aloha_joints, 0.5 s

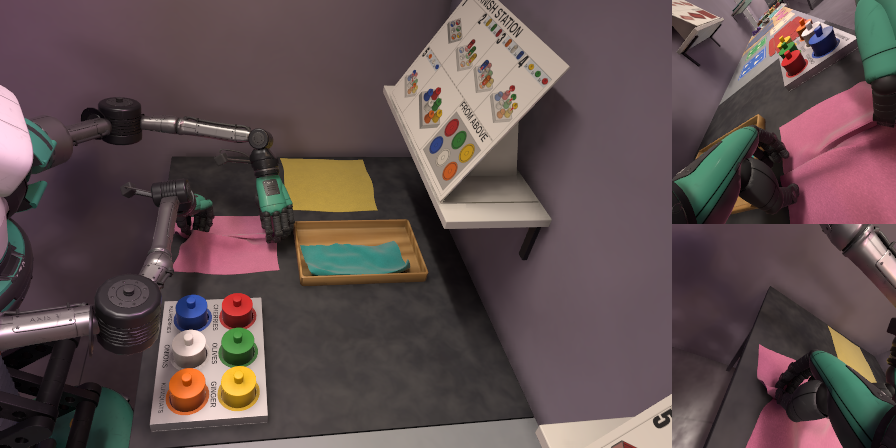R joints 96 -10 -92 80 -109 52 -162, 396 291 814, 0 1 -100, 24 97 0, 0, tips 18 48 121, 22 59 126, 4 55 124, -13 52 122, -28 54 110. L joints 82 60 -69 76 113 -71 -67, 583 300 807, 2 -1 -100, -26 96 -1, 39, tips 15 -21 124, 21 -74 125, 4 -76 125, -13 -74 122, -28 -76 109. Torso joints 157. Base. Camera 547 -730 1694, 15 76 -64, 99 -11 10
[1.436, 1.043, -1.207, 1.328, 1.972, -1.242, -1.162, 0.41, 0.015, -0.021, 0.124, 0.021, -0.074, 0.125, 0.004, -0.076, 0.125, -0.013, -0.074, 0.122, -0.028, -0.076, 0.109, 1.667, -0.168, -1.600, 1.404, -1.896, 0.914, -2.828, 0.00, 0.018, 0.048, 0.121, 0.022, 0.059, 0.126, 0.004, 0.055, 0.124, -0.013, 0.052, 0.122, -0.028, 0.054, 0.110, 0.157, 0.000, 0.000, 0.000]

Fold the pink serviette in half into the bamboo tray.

[1.410, 1.043, -1.210, 1.322, 1.965, -1.225, -1.180, 0.38, 0.015, -0.021, 0.124, 0.021, -0.073, 0.125, 0.004, -0.073, 0.125, -0.013, -0.073, 0.122, -0.028, -0.076, 0.109, 1.667, -0.169, -1.600, 1.402, -1.896, 0.914, -2.829, 0.00, 0.018, 0.058, 0.117, 0.020, 0.045, 0.121, 0.004, 0.052, 0.123, -0.013, 0.052, 0.122, -0.028, 0.053, 0.110, 0.157, 0.000, 0.000, 0.000]
